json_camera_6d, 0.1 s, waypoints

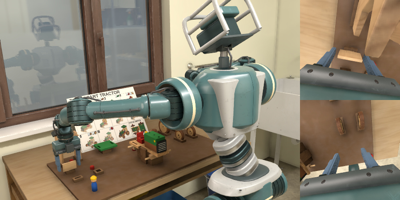R 219 82 1549, 4 97 25, 81 -18 56, 62. L -356 288 1324, 4 97 25, 81 -18 55, 79. Base. Camera 640, -4 -97 -25
{"right": {"position": [0.219, 0.082, 1.549], "rotation": [-0.586, -0.181, 0.790, 0.810, -0.176, 0.560], "gripper": 0.062}, "left": {"position": [-0.356, 0.288, 1.324], "rotation": [-0.580, -0.183, 0.794, 0.813, -0.181, 0.553], "gripper": 0.079}, "base": [0.000, 0.000, 0.000]}

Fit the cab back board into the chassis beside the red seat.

{"right": {"position": [0.219, 0.082, 1.549], "rotation": [-0.586, -0.177, 0.791, 0.809, -0.185, 0.558], "gripper": 0.062}, "left": {"position": [-0.357, 0.287, 1.323], "rotation": [-0.584, -0.188, 0.789, 0.811, -0.182, 0.557], "gripper": 0.052}, "base": [0.000, 0.000, 0.000]}
